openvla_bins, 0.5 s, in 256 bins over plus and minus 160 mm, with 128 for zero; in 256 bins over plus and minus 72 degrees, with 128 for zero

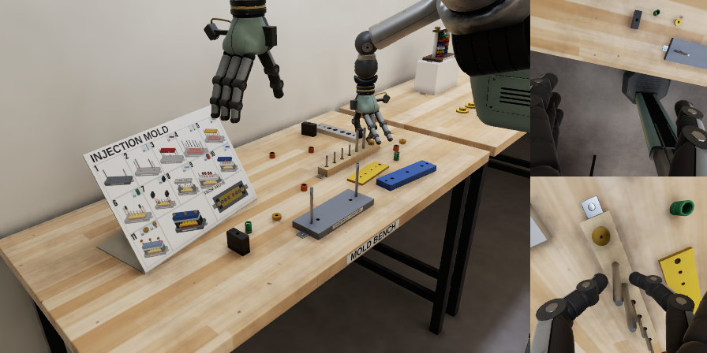R 341 -141 1552, 7 92 39, 45 32 -83, 24, tips 0 -22 145, 23 103 129, 0 20 146, -23 101 131. L -22 -138 818, 4 89 45, 62 -37 69, 126, tips 0 76 145, 23 -74 147, 0 -74 147, -23 -74 147. Base. Camera 655, -4 -89 -45

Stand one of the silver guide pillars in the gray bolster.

128 128 128 128 128 128 11 128 134 128 128 128 128 128 122 128 128 128 128 128 128 128 128 128 128 255 128 128 128 128 128 128 128 128 128 128 128 128 128 128 128
